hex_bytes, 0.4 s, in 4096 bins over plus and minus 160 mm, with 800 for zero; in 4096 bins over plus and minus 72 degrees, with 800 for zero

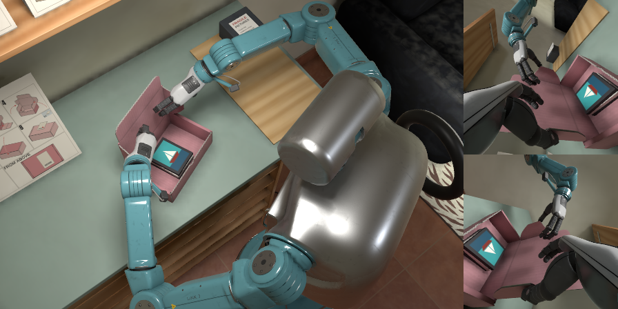R -143 1173 712, -49 86 16, -63 -23 -74, 69, tips 16 6 125, 21 90 126, 4 90 125. L -224 1176 565, -39 86 33, -30 22 -93, 64, tips 15 -8 125, 21 -86 125, 4 -87 125. Base. Camera 2191, 2 90 43, 100 -3 0

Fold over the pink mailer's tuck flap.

74B73167968B8946432417F67B680180183980180082F8008729AE7BA8527539314F37FE7F97F480081B7FC80081D800800800800
